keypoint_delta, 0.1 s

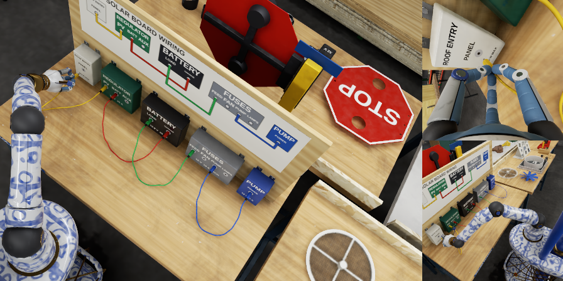R -286 1437 1006, 49 61 62, -36 79 -49, 4, tips 0 -11 145, 8 2 146, -10 4 146. Base. Camera 1523, 18 86 47, 98 -21 0

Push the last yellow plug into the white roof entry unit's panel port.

R504501503496503499499496504t500503499i491498496m509497496 B500500500
